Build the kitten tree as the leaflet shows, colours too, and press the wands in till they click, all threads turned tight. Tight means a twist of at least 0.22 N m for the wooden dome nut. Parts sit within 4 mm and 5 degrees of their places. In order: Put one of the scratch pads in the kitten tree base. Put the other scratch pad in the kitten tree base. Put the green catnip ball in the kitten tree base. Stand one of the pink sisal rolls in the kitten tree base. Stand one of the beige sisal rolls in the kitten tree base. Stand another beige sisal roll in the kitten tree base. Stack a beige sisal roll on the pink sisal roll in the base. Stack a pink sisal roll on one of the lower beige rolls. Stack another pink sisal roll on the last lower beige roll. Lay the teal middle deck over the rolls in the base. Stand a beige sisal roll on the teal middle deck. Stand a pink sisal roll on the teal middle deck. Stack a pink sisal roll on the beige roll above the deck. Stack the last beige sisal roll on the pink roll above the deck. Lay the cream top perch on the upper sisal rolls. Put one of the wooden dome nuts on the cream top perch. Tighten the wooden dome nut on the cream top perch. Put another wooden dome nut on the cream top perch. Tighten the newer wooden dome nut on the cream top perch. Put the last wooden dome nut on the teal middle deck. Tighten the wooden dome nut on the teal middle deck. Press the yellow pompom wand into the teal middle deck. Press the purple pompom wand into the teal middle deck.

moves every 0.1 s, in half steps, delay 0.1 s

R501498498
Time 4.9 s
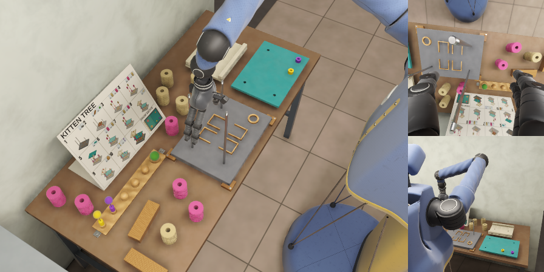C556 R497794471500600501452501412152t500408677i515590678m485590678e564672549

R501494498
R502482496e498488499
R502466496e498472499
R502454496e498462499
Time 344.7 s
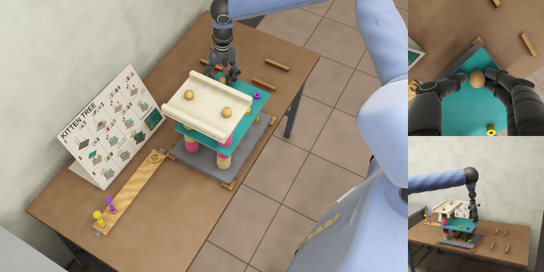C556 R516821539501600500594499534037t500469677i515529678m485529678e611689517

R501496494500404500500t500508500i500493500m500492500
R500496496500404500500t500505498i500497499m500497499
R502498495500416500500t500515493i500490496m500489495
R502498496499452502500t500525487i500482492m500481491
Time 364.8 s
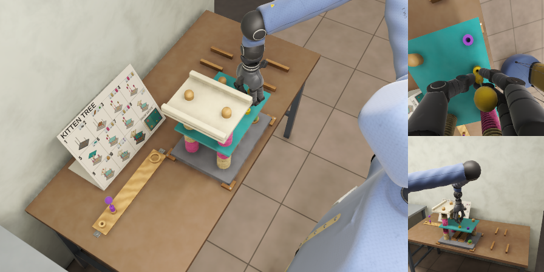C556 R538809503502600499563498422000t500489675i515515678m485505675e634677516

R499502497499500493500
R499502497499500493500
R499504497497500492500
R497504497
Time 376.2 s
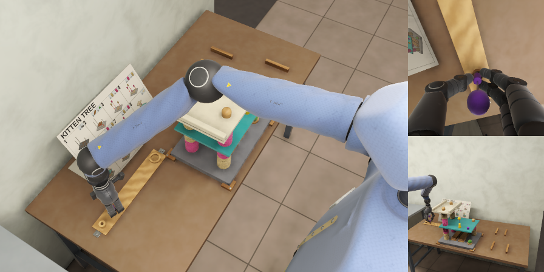C556 R410861421500600500562500422009t500483677i515516678m485514679e501717445

Rt500500499i500495500
Ri500495500
Ri500495500
Ri500497500
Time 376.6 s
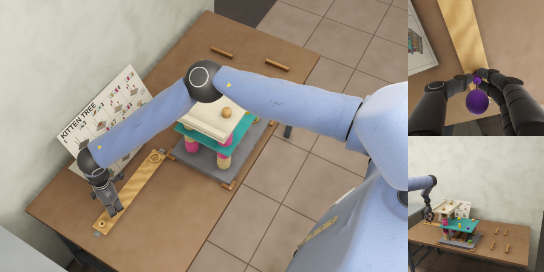C556 R410861421500600500562500422008t500483677i515512678m485514678e501717445

R501488498t500512495i500492496m500491496
R501470498t500522490i500485492m500483493
R504444500t500520491i500486493m500485494
R508420502t500517492m500484494
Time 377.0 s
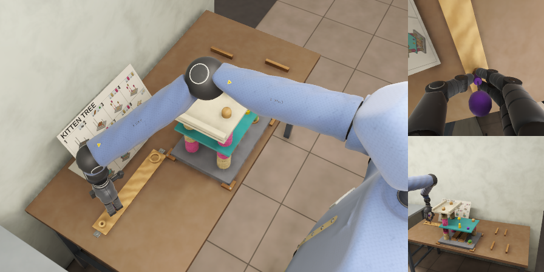C556 R410857420500600500562500422002t500486675i515508677m485513677e501715446

R518404508t500517492m500482493
R528396515t500520490i500486493m500480491
R538400522t500523488i500484492m500478490
R545402527t500524487i500482491
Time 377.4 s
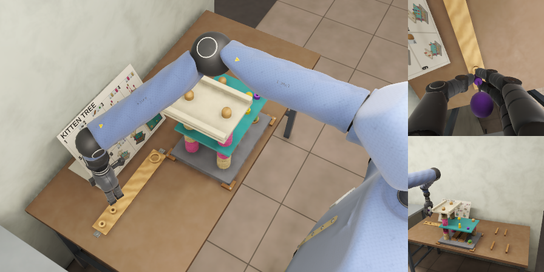C556 R415836423499600501562501422001t500487675i515507676m485513678e505701455

R550406530t500524487e544430553
R556410532
R558412533
R559414534
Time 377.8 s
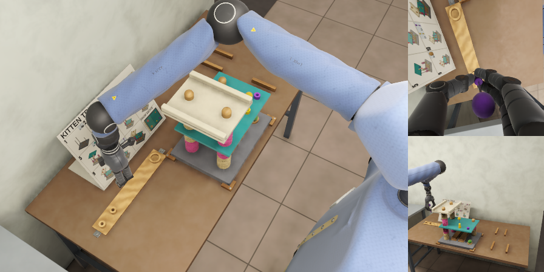C556 R426817430499600501562501422000t500487675i515506676m485513678e516685467

R560416536
R561418539
R565422541e562444542
R567424542
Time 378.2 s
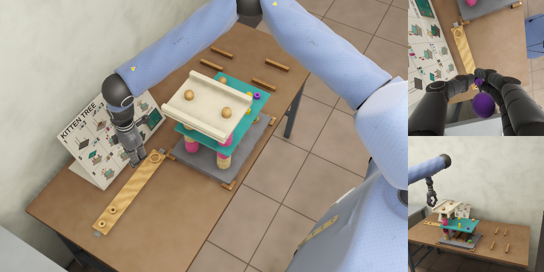C556 R440799439499600501562501422000t500487675i515505676m485513678e530672479

R566424543
R567428546
R568432549
R570432549e577456533
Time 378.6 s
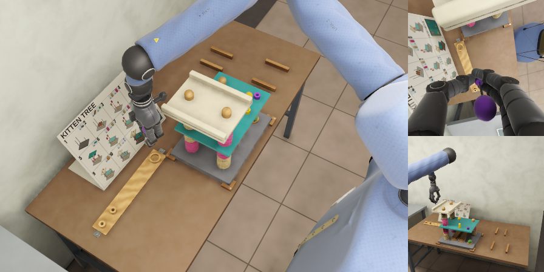C556 R454783449499600501562501421000t500488674i515500673m485514678e546660489

R571436552e582460533
R572440555e584468532
R575448558e587474531
R575452561e588478529
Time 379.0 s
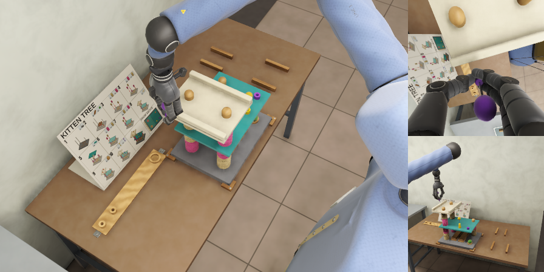C556 R470770461499600500562501421000t500488674i515500673m485514678e565651496

R577460562e589484527
R579468563501500498500e591490526
R581478563e591498526
R581488563t500521490i500492496m500478491e589506526
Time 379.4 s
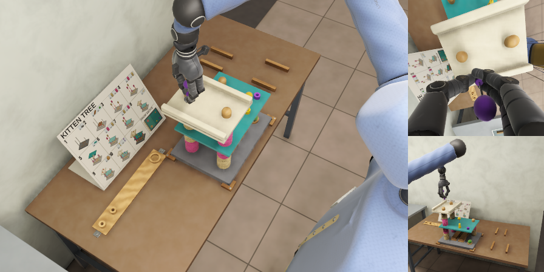C556 R487762476499600500562501421000t500488674i515500673m485514678e586646503

R582496566t500518491i500494497m500481492e590512524
R584506562t500516492i500495497m500482492e589516521
R584514561t500515493i500496498m500483493e588522518
R584522561e587528518
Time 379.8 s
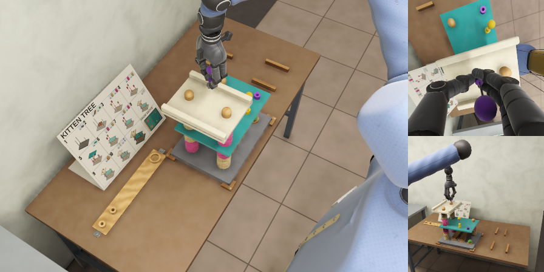C556 R506763491500600500562500421000t500489674i515500673m485515678e607648508

R582530557e583532516
R579538554i500495498m500482493e577534513
R578544551e576540511
R578550551e573542509
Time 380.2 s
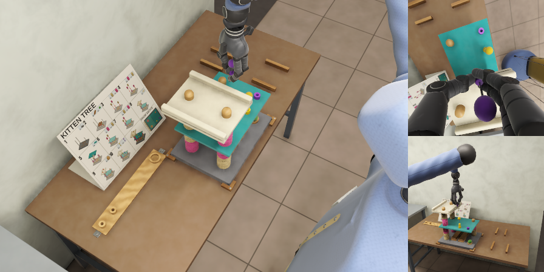C556 R524771504500600500562500422000t500488675i515500674m485515679e626654511

R574556549t500517492i500494497m500481492e569544507
R569562542e561546506
R563572540t500516492e555548505
R557578535t500517492e546548506
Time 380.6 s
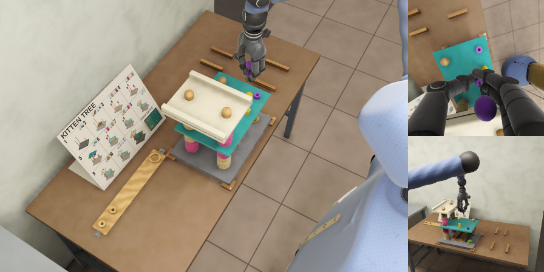C556 R540785515500600499562500422000t500489675i515500674m485515679e641663512

R547582526e532548506
R534584518t500519490i500492496m500479491e519544507
R519568511t500522488i500490495m500476489e508538506
R508542502502502501500t500523487i500489494e506536505
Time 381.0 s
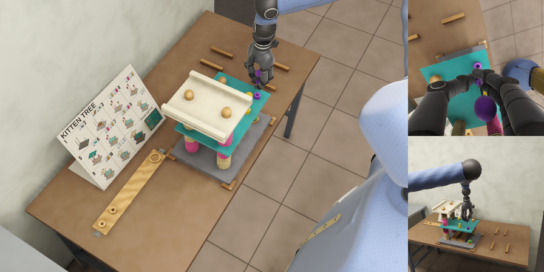C556 R549803521501600499562499422000t500489675i515500674m485515679e648673514

R502520496m500475489e507528503
R502510496502500501500t500521489i500491496m500477490e505524502
R499502497t500516492i500495498m500481492e505520502
R499500497t500515493
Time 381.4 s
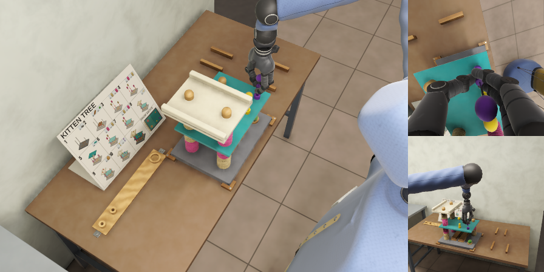C556 R550808521500600500562500421000t500489674i515499673m485515679e649679514

hold
hold
hold
R501498498497500501500
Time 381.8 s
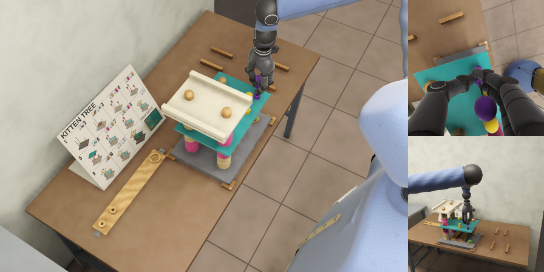C556 R549809521500600500562500421000t500489675i515500674m485515679e649680515

R503498499493500501500
R502498501490500502500
R502498501488500503500
R502498501488500503500
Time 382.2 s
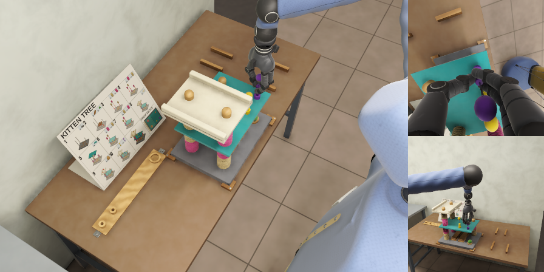C556 R550809521499600495562496421000t500489675i515500674m485515679e650681514

R502498501488500503500
R502498501490500502500
R500498500493500501500
R501496498496500500500
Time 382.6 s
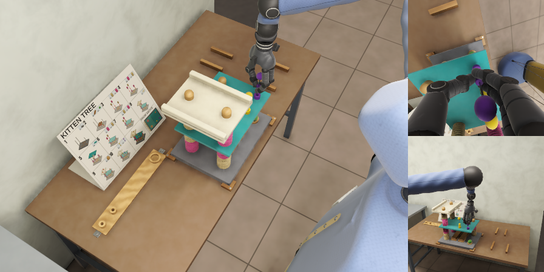C556 R550809522497599486562491422000t500489675i515500674m485515679e651682514

hold
hold
R499504497
R499512497497500501500
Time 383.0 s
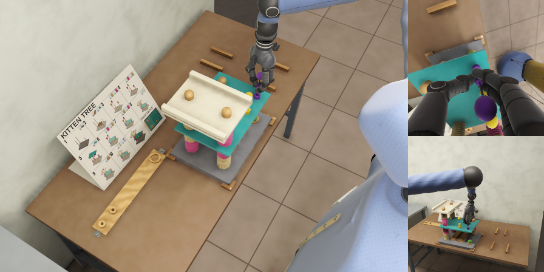C556 R550809522497599485562490422000t500489675i515500674m485515679e651682514

R502516496
R501514498e499516502
R499510497e499522502
R500508496e499524502
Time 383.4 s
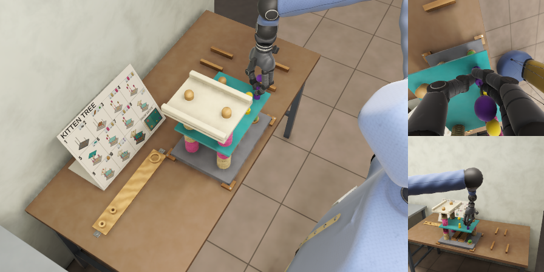C556 R550813522497599483562489422000t500489675i515500674m485515679e651684515

R502506496e499516502
R501502498
hold
hold
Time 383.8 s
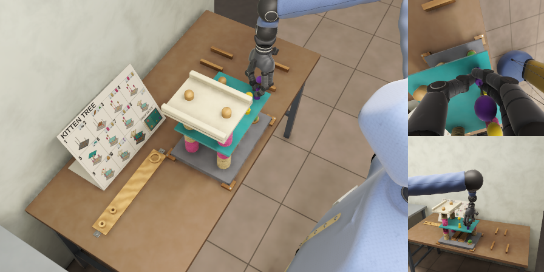C556 R550815522497599483562489422000t500489675i515500674m485515679e651687515

hold
R500502496
R500508496
R501510498
R501508498
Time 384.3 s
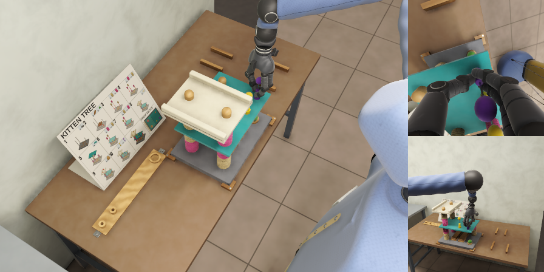C556 R550816522497599483562489422000t500489675i515500674m485515679e651688515

R502512496t500518491i500493497m500479491
R502514496t500521489i500491496m500477490
R502516496t500523488i500489495m500475489
R502516496
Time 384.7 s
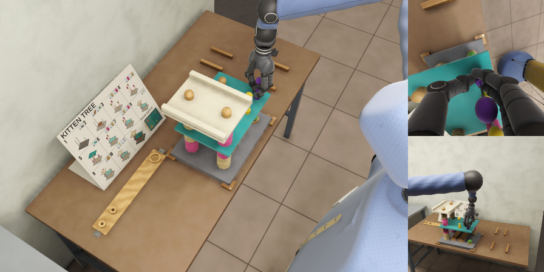C556 R550817522496599483562489422000t500490674i515499673m485515678e650688515

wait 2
R504510495
R504504495
R504500495
R502496495
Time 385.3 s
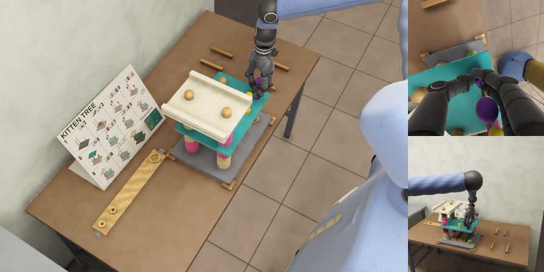C556 R550817522496599483562489422000t500490674i515499674m485515678e650688515

R502494495
R502492496
hold
hold
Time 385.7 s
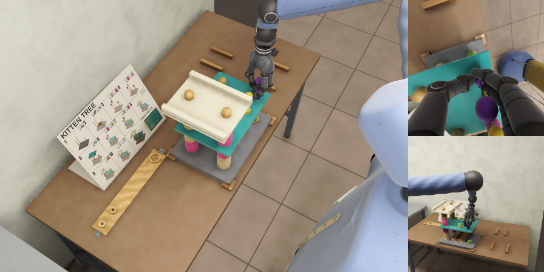C556 R550817522497599483562489422000t500490674i515499674m485515679e651688515

R502496496
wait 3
R501496498
hold
hold
Rt500522488i500490495
Rt500521488i500491495
Rt500509494i500503499m500487493
Rt500488500i500523503m500506498
Rt500475502i500532504m500516499
Rt500472503i500532506m500519500
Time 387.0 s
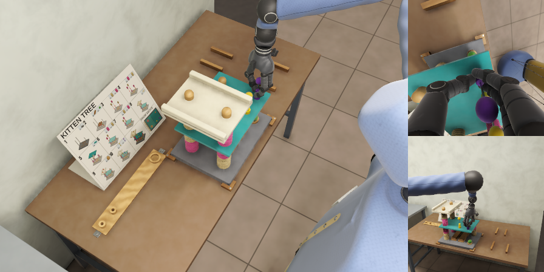C556 R550817522496599483562489422000t500489674i515500673m485515679e651688515

Rt500483502i500532505m500518500
Rm500508500
Ri500505500m500501500
R499494497t500501500i500498500
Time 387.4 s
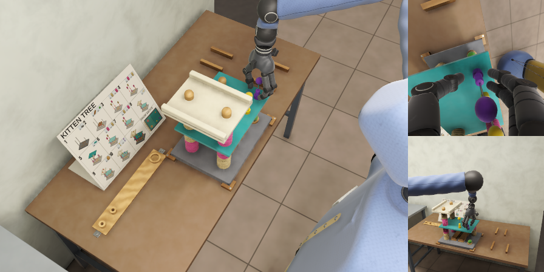C556 R550816522497599483562489422050t500463676i515536678m485536678e651688515

R501476494
R503452493t500502500i500497500
R506430492
R506418492
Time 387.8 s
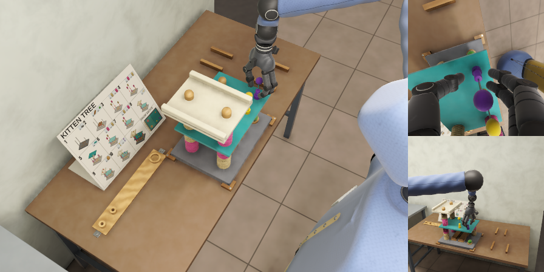C556 R550812522496599483562489422047t500464676i515535678m485534678e653687515

R504412491e514470493
R508412493e517468492
R527420493503500499500
R551432495
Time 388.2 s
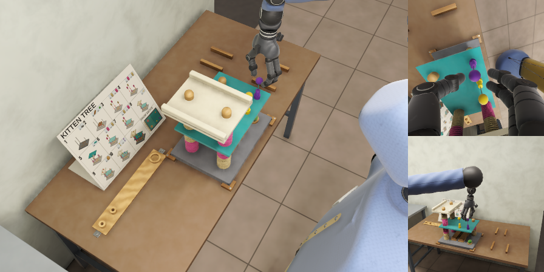C556 R552794520496599484562490422046t500465676i515534678m485534678e658681513

R575450495500498500500
R581468495
R563480496
R537484497
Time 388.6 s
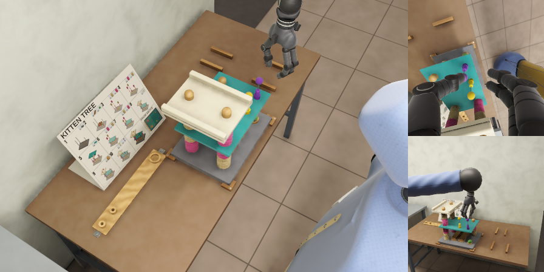C556 R564783520495599485562491422046t500465676i515534678m485534678e674682508

R515490496
hold
hold
hold
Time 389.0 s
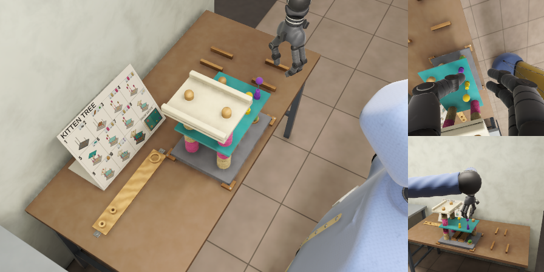C556 R571781520496599485562491422046t500465676i515534678m485534678e678683506

hold
R503498497
hold
hold
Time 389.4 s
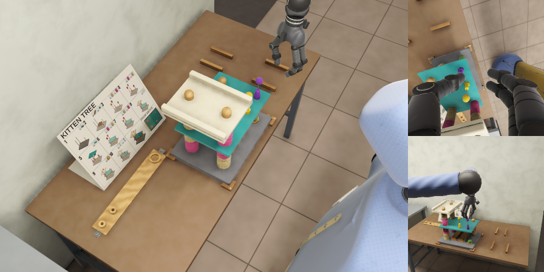C556 R571781520496599485562490422046t500465676i515534678m485534678e678683506

hold
hold
hold
hold
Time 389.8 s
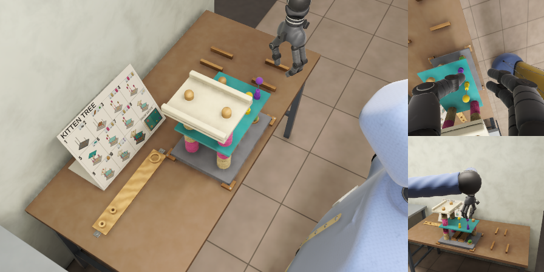C556 R571781520496599485562490422046t500465676i515534678m485534678e678683506

hold
hold
hold
hold
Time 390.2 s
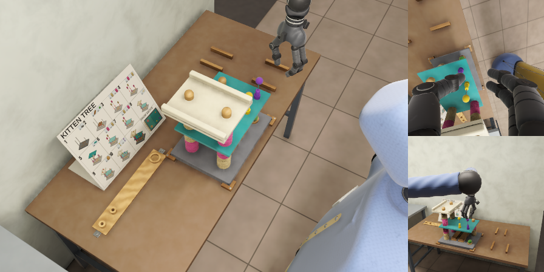C556 R571781520496599485562490422046t500465676i515534678m485534678e678683506

done
